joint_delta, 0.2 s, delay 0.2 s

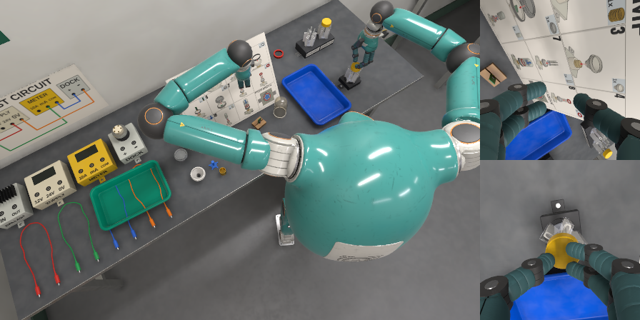R joints 85 44 -67 76 -94 90 25, 548 -146 129, 0 1 -100, -91 -42 0, 11, tips 0 -14 146, 12 14 147, -12 14 147. L joints 51 100 -28 133 -94 75 63, 402 331 248, 43 0 -90, 89 14 43, 28, tips 0 23 146, 12 -22 147, -12 -22 147. Torso joints 479. Base. Camera -281 307 1074, 39 4 -92, -1 -100 -5

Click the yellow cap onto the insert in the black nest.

R498499499500499498500489t500508500i500491500m500492500 L500500500500500500500501t500501500i500500500m500500500
